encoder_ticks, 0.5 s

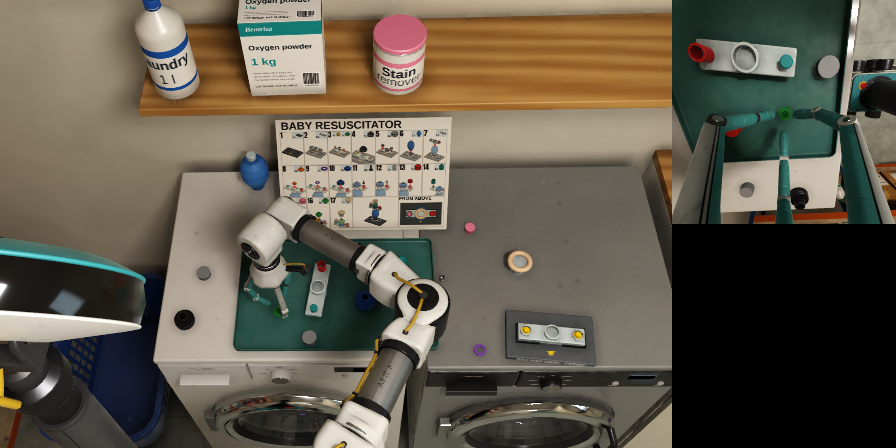R joints 85 32 -89 88 -96 88 89, 543 -68 49, 0 0 -100, -84 54 0, 32, tips 0 -23 200, 20 11 199, -20 11 200. Torso joints 362. Base. Camera -200 -289 1564, 54 5 -84, 3 -100 -4
3020,2412,1034,3053,959,3044,3060,32,0,-23,200,20,11,199,-20,11,200,362,0,0,2048

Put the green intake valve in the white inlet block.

3008,2412,1030,3052,948,3029,3060,33,0,-23,199,20,12,199,-20,12,200,362,0,0,2048
